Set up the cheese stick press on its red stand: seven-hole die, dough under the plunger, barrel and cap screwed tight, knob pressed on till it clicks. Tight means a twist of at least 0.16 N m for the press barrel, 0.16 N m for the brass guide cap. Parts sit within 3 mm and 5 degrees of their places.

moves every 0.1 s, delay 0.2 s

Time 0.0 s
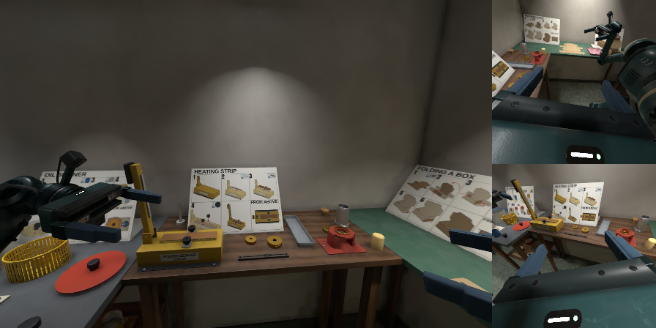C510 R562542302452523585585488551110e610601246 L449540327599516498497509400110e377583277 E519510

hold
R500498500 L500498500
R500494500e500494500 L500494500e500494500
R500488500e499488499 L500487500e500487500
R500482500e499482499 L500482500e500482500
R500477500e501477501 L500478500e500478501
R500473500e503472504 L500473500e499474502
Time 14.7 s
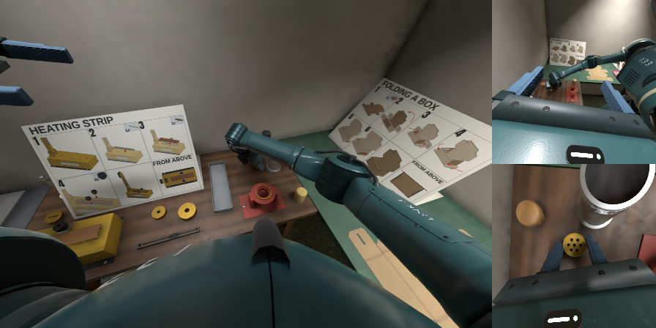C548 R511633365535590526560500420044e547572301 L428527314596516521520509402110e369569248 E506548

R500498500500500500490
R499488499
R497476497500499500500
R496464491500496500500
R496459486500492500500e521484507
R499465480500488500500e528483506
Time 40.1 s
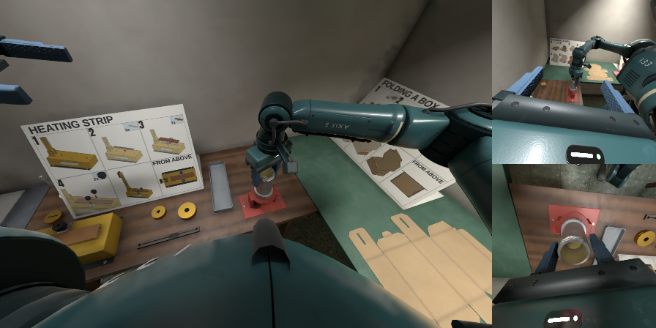C548 R512603323500600500432500427058e585546302 L428526314596516521520509402110e369569249 E506548

R500499500500490500500
hold
hold
R500500500500500500460
R500500500500500500460
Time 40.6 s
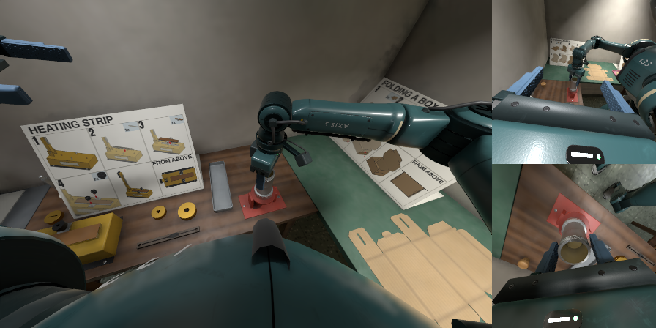C548 R512603323500600500454500411058e584546302 L428526314597516521520509402110e369569248 E506548

R500500500500500500460
R500500501500500500460
R500500501500500500490
R500500501500501500490
R500500501500513500490
R500501501500534500500
R500501501500549500500
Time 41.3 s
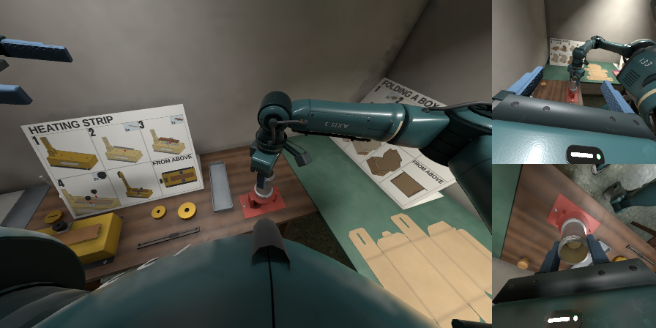C548 R512603323500600500452500413048e584546302 L428526314597516521520509402110e369569249 E506548

R500501500499554500500
R500501500499554501500
R500501500499554501500
R500501500499554501500
R499501500499554501500
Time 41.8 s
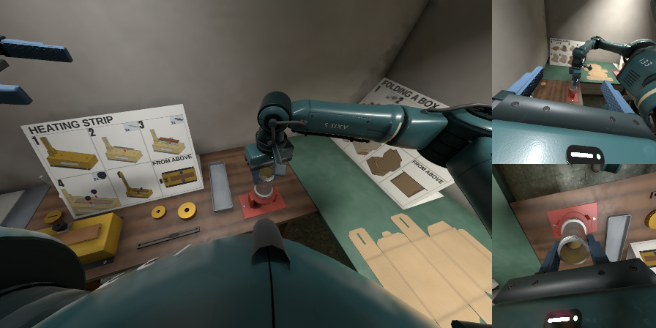C548 R512603323500600501401500487048e584547302 L428526314596516521520509402110e369569249 E506548

R499501500499554501500
R499501500499554501500
R499501500500554501500
R499501500500553501500e502501499
R499501501500553501500
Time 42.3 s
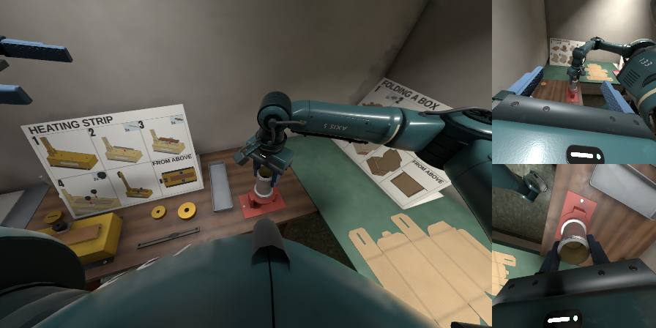C548 R512603323501600500438500579048e584548302 L428526314596516521520509402110e369569249 E506548

R499501501500554501500
R499501501500554501500
R499501501500554501500
R499501501500554501500
R499501501500554501500
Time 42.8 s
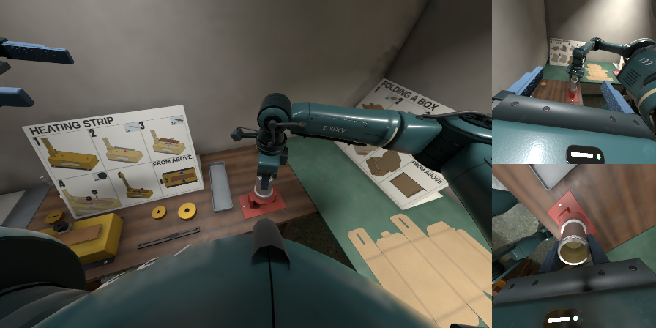C548 R512604323501600500535500594048e584550302 L428527314596516521520509402110e369570248 E506548

R499501502500555501500
R499501502500554501500
R499501502500554501500
R499501502500555501500
R499501502500555501500e502503499
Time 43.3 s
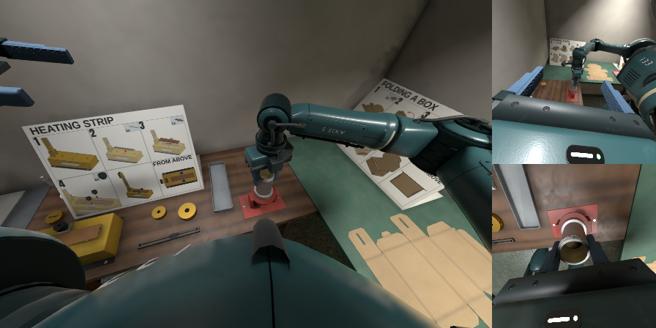C548 R512604323501600500598499518048e584552302 L428527314596516521520509402110e369570249 E506548

R500501502500554501500
R500501502500554501500
R500501502500553501500
R500501502500554501500
R500501502500554501500
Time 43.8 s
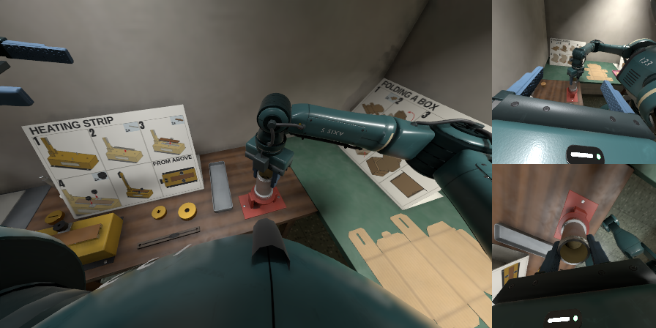C548 R512604323501600500566499425048e584554302 L428527314597515521520509402110e369569249 E506548

R500501502500542501500
R500501501500521501500
hold
hold
R500501501500499500510
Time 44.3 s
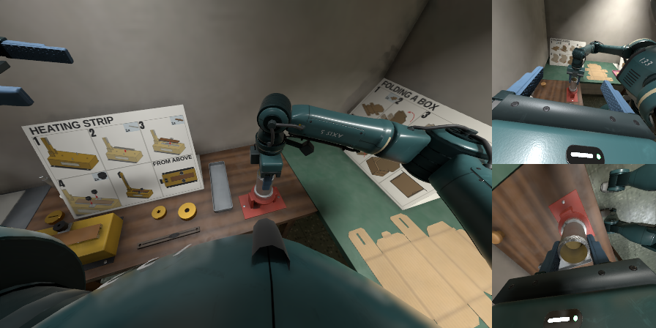C548 R512604323500600500502500400048e584556302 L428527314596516521520509402110e369570248 E506548

hold
hold
R500500500500500501500
R500500500500496501500
R500500500501477500500
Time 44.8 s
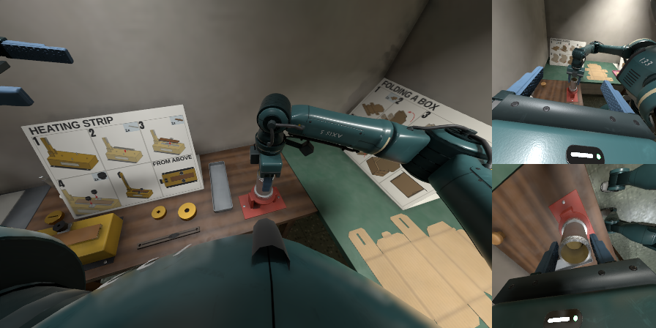C548 R512604323500600500503500400058e584556301 L428527314597516521520509402110e369569248 E506548

R500500500501457500500
R500499500500448500500
R501500500500446499500
R500500500501446500500
R500500500501446500500
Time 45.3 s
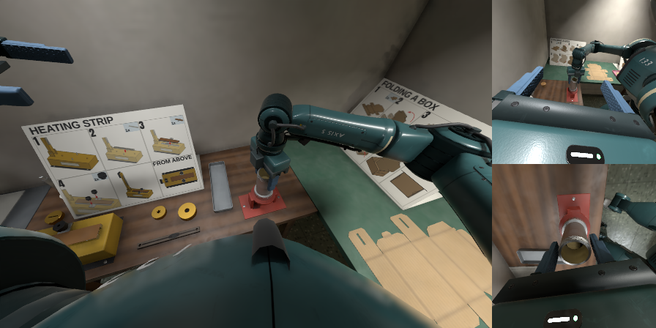C548 R512604323500600500562500422058e584554302 L428527314596516521520509402110e369569248 E506548

R500500500501446500500
R500500500500446500500
R500500500500445500500
R500500500501446500500
R500499500501447500500
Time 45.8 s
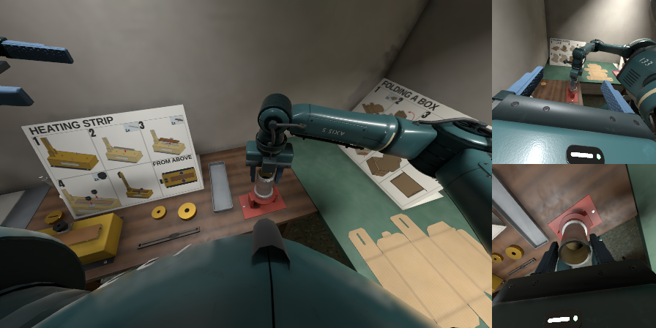C548 R512604323500600500599500514058e584552302 L428527314596516521520509402110e369569248 E506548

R500499500501447500500
R500500500500446500500
R500501500500446500500
R500500500501446500500
R500500500501446500500
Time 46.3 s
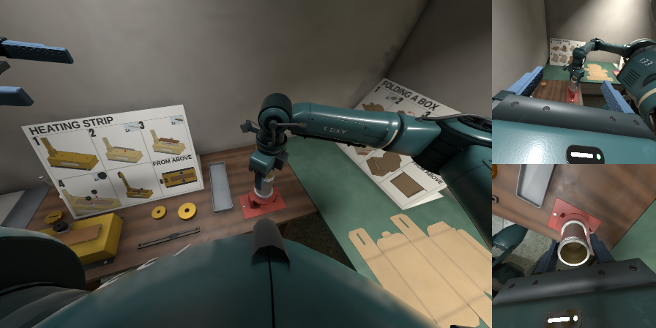C548 R512604323500600500539500592058e585550302 L428527314596516521520509402110e369569248 E506548

R500500500500446500500e499492501
R500500500500446500500
R500500500501446500500
R500500500501447500500
R500499500501446500500
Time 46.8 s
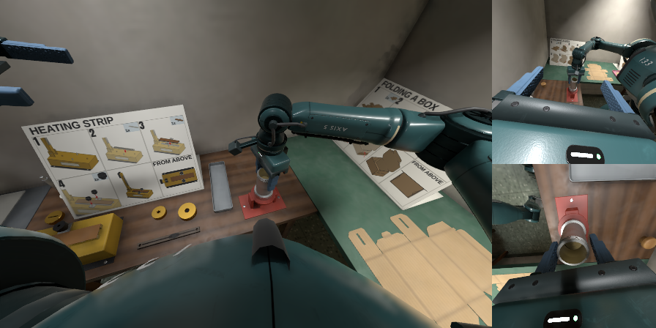C548 R512604323499600500440500580058e585548302 L428527314596516521520509402110e369570248 E506548

R500500500500446500500
R500500500500445499500
R500500500501446499500
R500500500501446500500
R500500500500446500500
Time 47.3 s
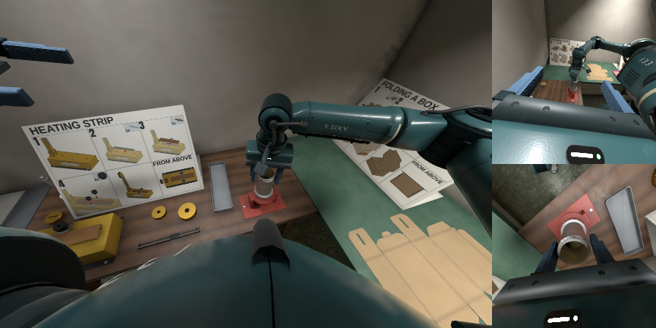C548 R512604323500600500401500490058e585547302 L428527314596516521520509402110e369570248 E506548

R500500500500447500500
R500500500500450500500
R500500500501468500500
hold
hold
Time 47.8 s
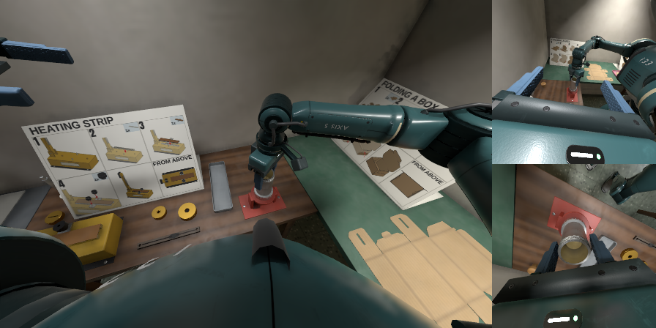C548 R512604323499600500451499413058e585546302 L428527314596516521520509402110e369570248 E506548

hold
R500500500500500500460
R500500500500500500460
R500500500500500500460
R500500500500500500460
R500500501500500500490
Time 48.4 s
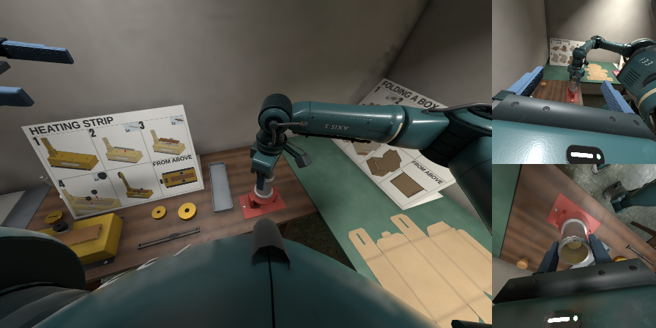C548 R512604323499600500455500411049e585546302 L428527314596516521520509402110e369570248 E506548

R500500501500500500490
R500500501500513500490
R500500501499535500500
R500500501499549500500
R500500500499554500500
R500500500499555500500
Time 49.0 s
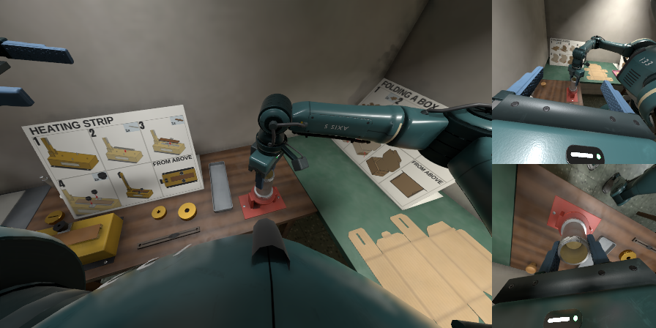C548 R512604324500600501428500431048e585547302 L428527314596516521520509402110e369570248 E506548

R500500500498554501500
R500500500499555501500
R499500500499554501500
R499500500499554501500
R499500500499553501500
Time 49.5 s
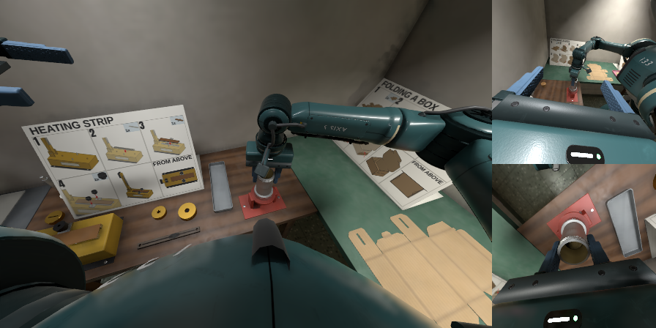C548 R512604323501600501404500528048e584548302 L428527314596516521520509402110e369570248 E506548

R499500500499554501500e500500500
R499500501500555501500
R499500501500554501500
R499501501500554501500
R499501501500555501500
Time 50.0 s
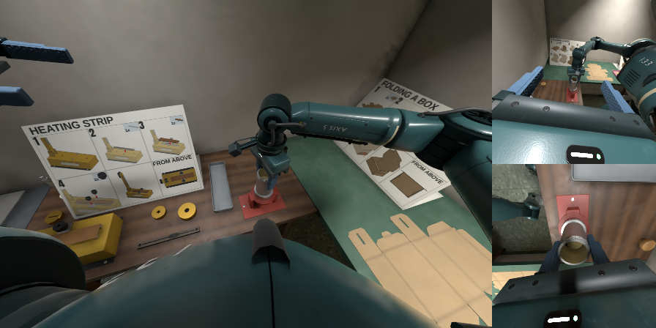C548 R512604323501600500474500596048e584549302 L428527314596516521520509402110e369569248 E506548

R499501501500554501500
R499501501500554501500
R499501501500553501500
R499501502500554501500
R499501502500555501500
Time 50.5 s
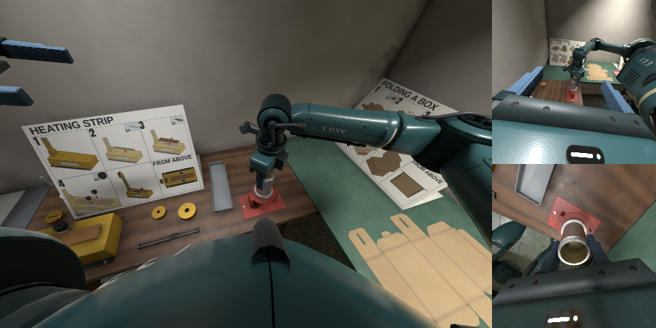C548 R512604323501600500569499572048e584551302 L428527314596516521520509402110e369569249 E506548

R499501502500554501500
R499501502500554501500
R499501502500554501500
R499501502500555501500
R500501502500554501500
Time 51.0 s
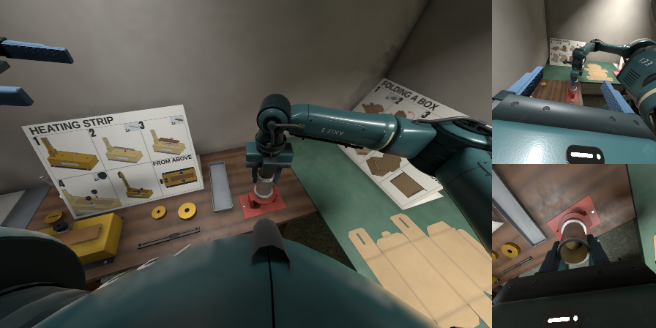C548 R512604323501600500597499477048e584553302 L428527314596516521520509402110e369569249 E506548

R500501502500554501500
R500501502500553501500
R500501502500554501500
R500501502500542501500
R500501501500520501500
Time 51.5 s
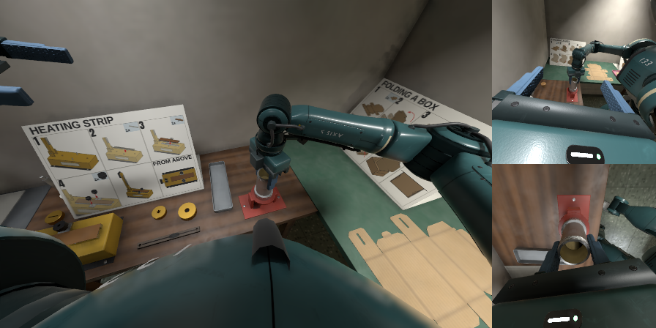C548 R512604323501600500530499405048e584556302 L428527314596516521520509402110e369569249 E506548

hold
hold
R500501501501500501510
hold
hold
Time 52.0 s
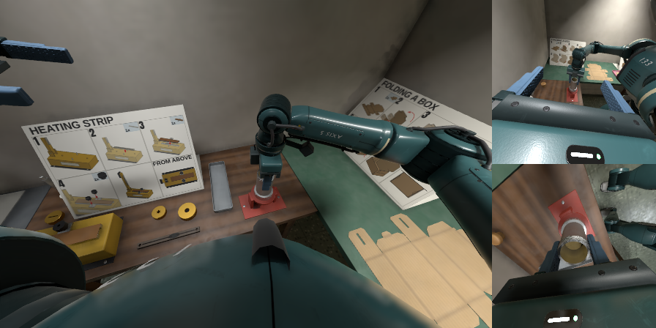C548 R512604323500600500502500400049e584557301 L428527314596516521520509402110e369569248 E506548

R500500500500499500500
R500500500500496500500
R500500500500477500500
R500500500500456500500
R500500500500447500500
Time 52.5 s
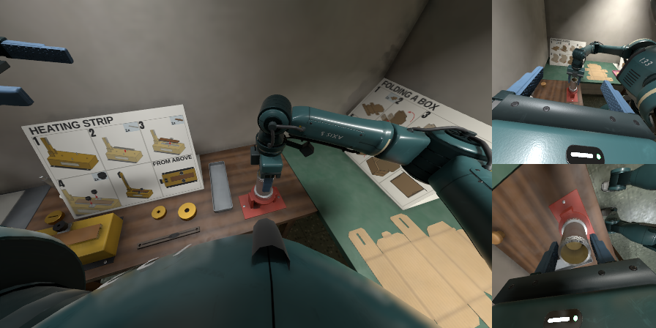C548 R512604323500600500509500400058e584556301 L428527314597516521520509402110e369569248 E506548

R500500500501447500500e501491501
R500500500501446500500
R500499500501446500500
R500500500500446499500
R500500500500446500500
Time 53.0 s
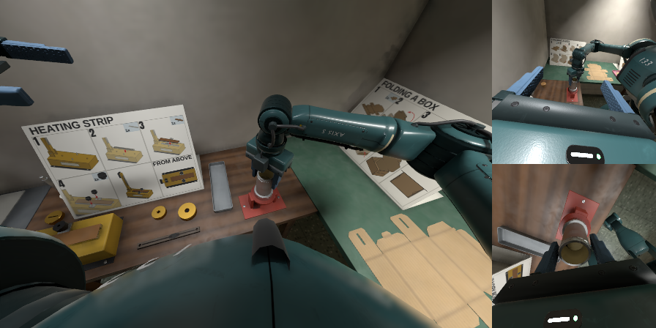C548 R512604324499600500589501454058e584553302 L428527314596516521520509402110e369570248 E506548

R500500500501446500500
R500500500501445500500
R500500500500445500500
R500500500500446500500
R500500500501446500500
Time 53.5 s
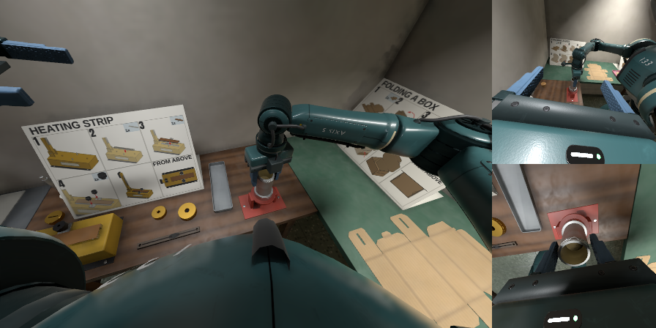C548 R512604323500600500585500552058e584551302 L428527314596516521520509402110e369570248 E506548

R500500500501446500500
R500499500500446500500
R500499500500446500500
R500500500501445500500
R500501500501447500500
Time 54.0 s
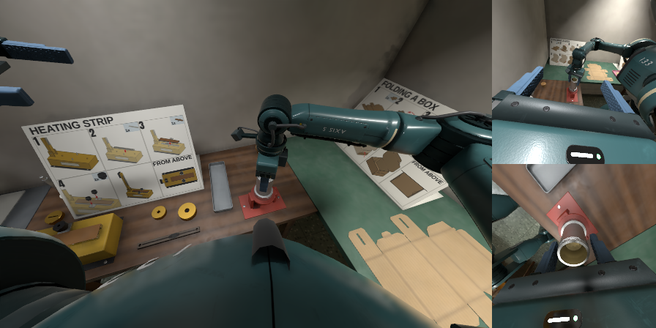C548 R512604324500600500498500600058e584549302 L428527314596516521520509402110e369570248 E506548

R500500500500446500500
R500500500500447500500
R500500500501446500500
R500500500501445500500
R500499500500447500500
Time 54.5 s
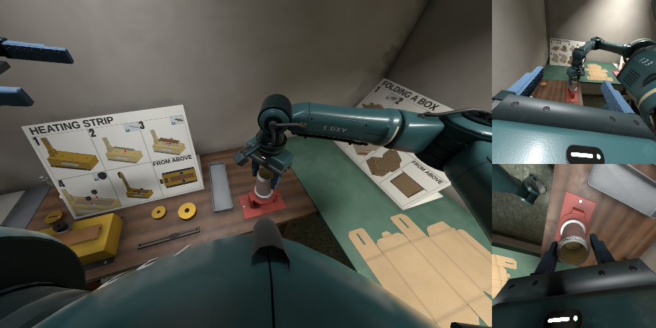C548 R512604323499600500413499550058e585548302 L428527314596516521520509402110e369570248 E506548

R500500500500446499500
R500500500501446500500
R500500500501446500500
R500500500500447500500
R500500500500450500500
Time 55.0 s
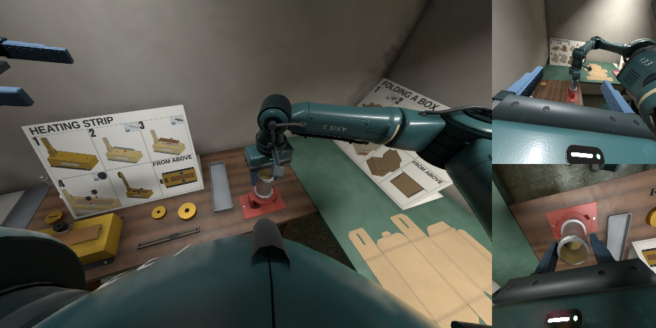C548 R512604324499600500413500451058e585547302 L428527314597516521520509402110e369570248 E506548

R500500500501468500500
hold
hold
hold
R500500500500500500460
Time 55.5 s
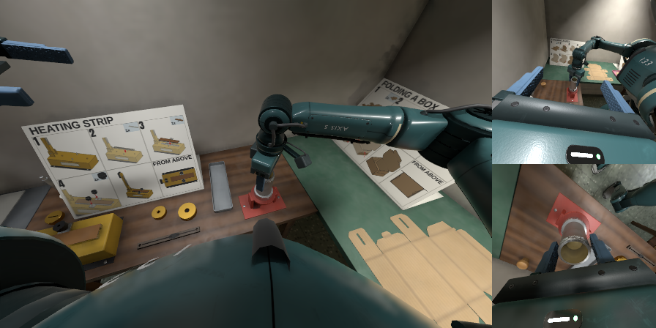C548 R512604323499600500454500411058e585547302 L428527314596516521520509402110e369570248 E506548

R500500500500500500460
R500500500500500500460
R500500500500500500460
R500500501500500500490
R500500501500500500490
R500500501499512500490
R500500501499533500500
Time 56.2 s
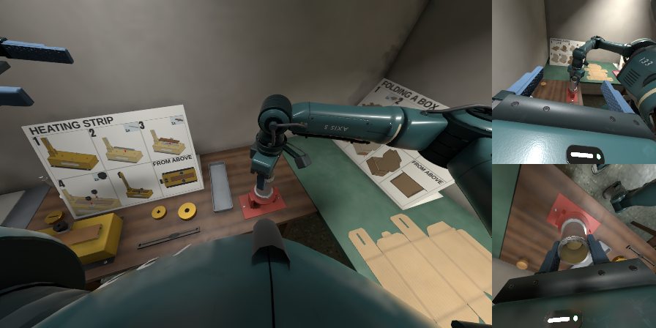C548 R512604323499600500455500411048e585547302 L428527314596516521520509402110e369570248 E506548

R500500500499548500500e500499500
R500500500499553500500
R500500500499554500500
R500500500499552501500
R500500500498552501500
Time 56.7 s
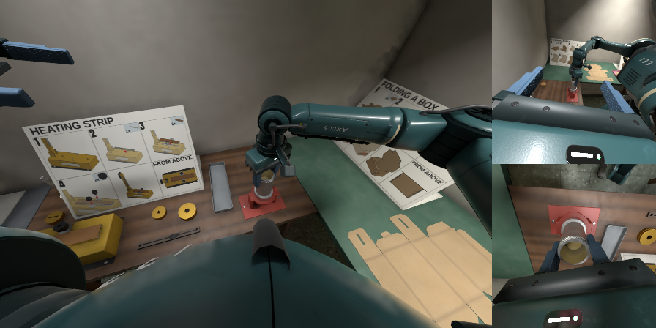C548 R512605323500600501407500464048e584547302 L428527314596516521520509402110e369570248 E506548

R499500500499552501500
R499500500499553501500
R499500500499553501500
R499500500500552501500
R499500500500552501500
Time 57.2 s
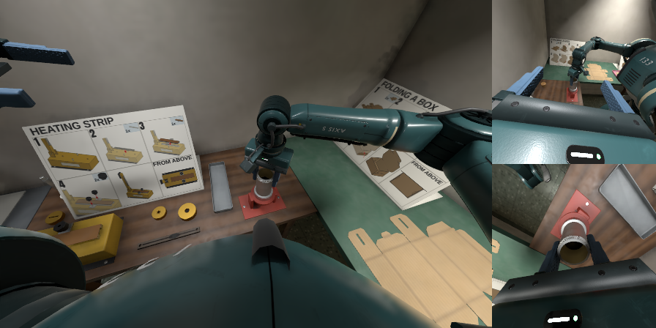C548 R512605323501600500420501560048e584549302 L428527314596516521520509402110e369570248 E506548

R499500501500553501500e500501500
R499500501500553501500
R499500501500553501500
R498501501500552501500
R498501501500553501500
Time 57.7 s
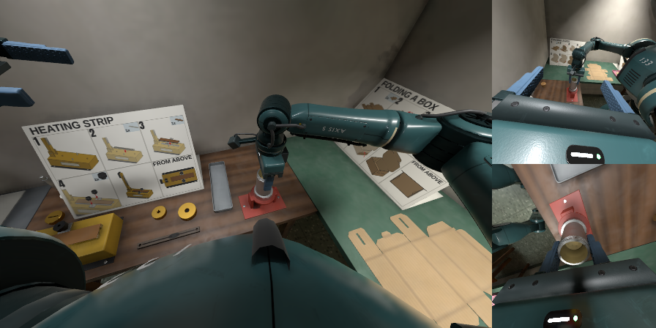C548 R512604323501600500506500600048e584550302 L428527314596516521520509402110e369570248 E506548

R499501501500553501500
R499501502500553501500
R499501502500553501500
R499501502500553501500
R499501502500553501500
